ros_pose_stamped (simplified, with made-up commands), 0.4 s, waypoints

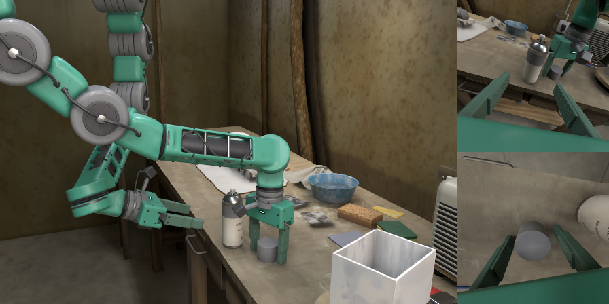R 430 101 11, 0 0 -100, -86 52 0, 76. L 250 74 97, 72 60 -35, 64 -77 0, 85. Base. Camera 587 -778 502, -27 93 -26, 96 28 0
right_pose: {position: {x: 0.4300, y: 0.1007, z: 0.0114}, orientation: {x: 0.491, y: -0.871, z: -0.001, w: 0.002}}
right_gripper: {position: 0.0761}
left_pose: {position: {x: 0.2498, y: 0.0738, z: 0.0968}, orientation: {x: -0.771, y: -0.280, z: -0.538, w: 0.195}}
left_gripper: {position: 0.0850}
base: {forward: 0.0000, left: 0.0000, turn_left: 0.000}

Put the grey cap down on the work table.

right_pose: {position: {x: 0.4300, y: 0.1007, z: 0.0914}, orientation: {x: 0.492, y: -0.871, z: -0.001, w: 0.002}}
right_gripper: {position: 0.0847}
left_pose: {position: {x: 0.2498, y: 0.0743, z: 0.0970}, orientation: {x: -0.768, y: -0.285, z: -0.538, w: 0.197}}
base: {forward: 0.0001, left: -0.0005, turn_left: 0.000}
